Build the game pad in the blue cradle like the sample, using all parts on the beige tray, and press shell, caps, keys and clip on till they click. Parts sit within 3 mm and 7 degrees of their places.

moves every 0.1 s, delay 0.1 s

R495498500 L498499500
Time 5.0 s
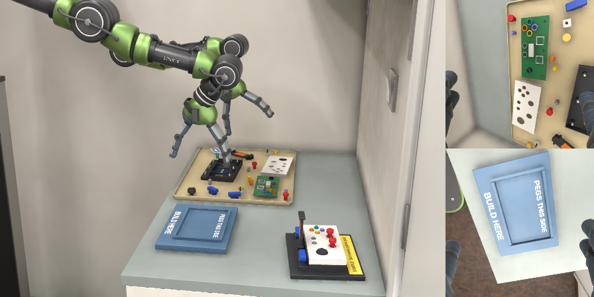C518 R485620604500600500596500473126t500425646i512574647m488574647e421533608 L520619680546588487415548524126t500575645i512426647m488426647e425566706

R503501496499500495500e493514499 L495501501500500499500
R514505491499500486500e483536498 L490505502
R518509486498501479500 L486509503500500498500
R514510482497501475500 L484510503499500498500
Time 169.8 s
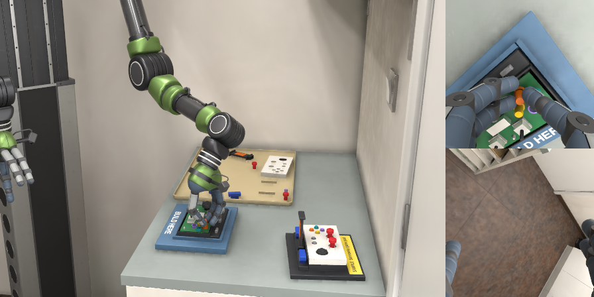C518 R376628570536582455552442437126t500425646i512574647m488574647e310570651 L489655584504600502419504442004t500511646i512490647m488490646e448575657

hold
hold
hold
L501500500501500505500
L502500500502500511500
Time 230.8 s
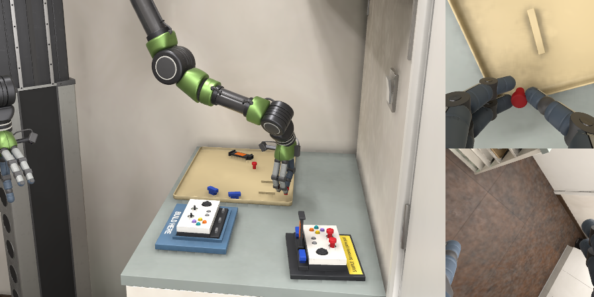C518 R377628570536582455552442437126t500425646i512574647m488574647e310570651 L545657648498600497554504584011t500514646i512487646m488487647e460574669

L459472475500510500500
L449477469500513500500
L443482465500514500500
L440487463500515501500
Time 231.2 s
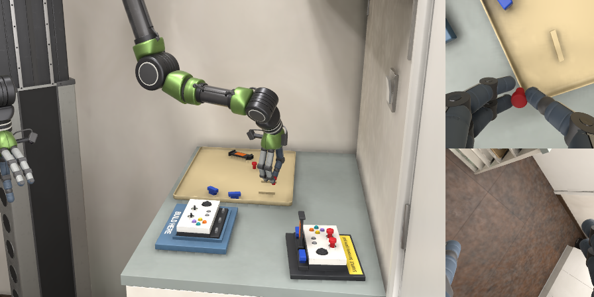C518 R376628570536582455552442437126t500425646i512574647m488574647e310570650 L531647640498600497563503578011t500514646i512487646m488487647e446579672

L439491462499515501500
L440494462499515501500
L439496463499515501500
L440499463499515501500
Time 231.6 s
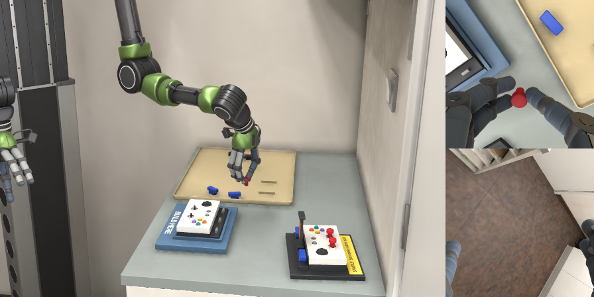C518 R376628570536582455552442437126t500425646i512574647m488574647e310570650 L510644626497600498576504565011t500514646i512487646m488487647e434581676

L441502463499515501500
L445505465499514501500
L450507469499513501500
L460510475499510501500
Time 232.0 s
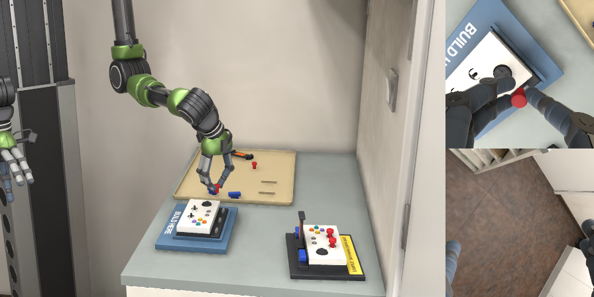C518 R376628570536582455552442437126t500425646i512574647m488574647e310570650 L490645614497600498586504551011t500514646i512487646m488487647e429582678

L470512482499507501500
L482510490
hold
L497502499500500500500
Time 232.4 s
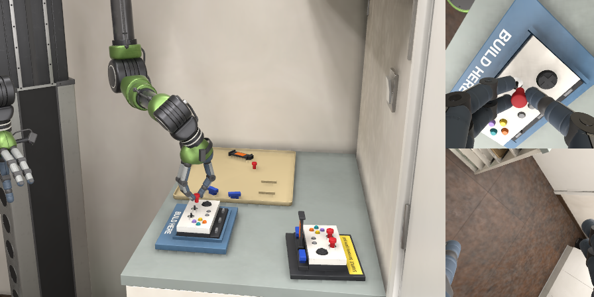C518 R376628570536582455552442437126t500425646i512574647m488574647e310570650 L481649608496600498590505544011t500514646i512487646m488487647e428582678

hold
hold
hold
L500501501
L500503501
